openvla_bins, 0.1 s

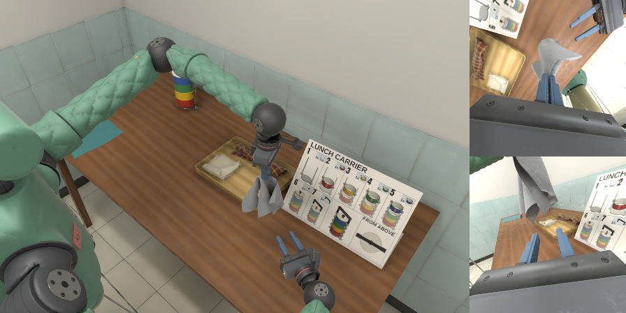R 160 256 1164, -35 -63 69, 93 -28 22, 34. L 94 54 1124, 1 73 68, -41 62 -67, 2. Base. Camera 1931, -1 -74 -68

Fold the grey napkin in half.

125 125 128 133 129 131 79 128 126 126 128 125 125 9 128 128 128
